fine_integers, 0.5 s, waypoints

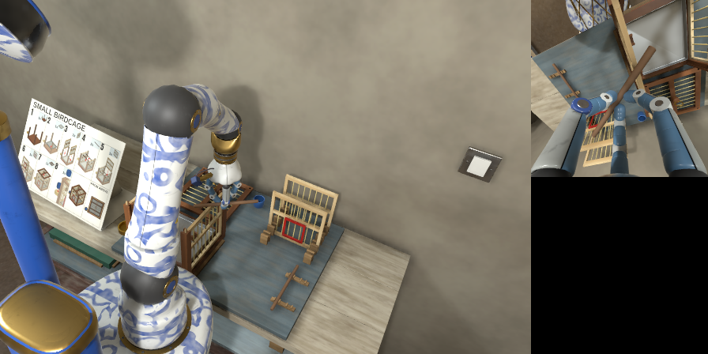R 425 41 254, -1 -1 -100, 79 61 -1, 12, tips 0 -12 149, 13 8 147, -12 8 147. Base. Camera -366 -392 1107, 71 29 -64, 44 -89 9
42484,4143,25376,-13858,-28161,112,1208,0,-1236,14881,1297,770,14726,-1243,780,14681,0,0,0

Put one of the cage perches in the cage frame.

43790,17066,25300,-18192,-25551,55,0,0,95,14288,908,-220,14354,-889,-147,14324,0,1,0
